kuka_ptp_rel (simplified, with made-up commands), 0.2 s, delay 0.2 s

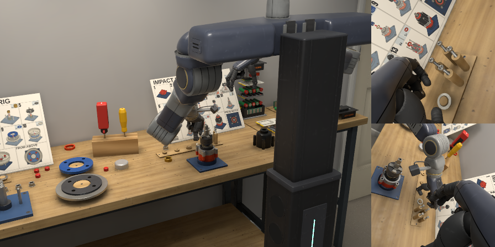R joints 55 79 -75 86 103 -78 -44, 500 -197 275, -1 -1 -100, 30 95 -1, 82, tips 15 -2 124, 24 95 126, 6 95 125, -10 40 66, -22 39 59. L joints 3 45 -53 55 36 -49 -3, 596 -41 42, 0 -1 -100, -77 64 -1, 24, tips 16 -20 106, 17 -74 107, 6 -44 74, -10 -40 66, -21 -39 59. Torso joints 668. Base. Camera -891 692 743, 85 -39 -36, -42 -91 -2

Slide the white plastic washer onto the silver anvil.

R: GRIP(82.2)
L: PTP_REL {A1 -0.92, A2 -0.90, A3 0.16, A4 -2.91, A5 0.21, A6 2.98, A7 -1.20}
L: GRIP(23.8)
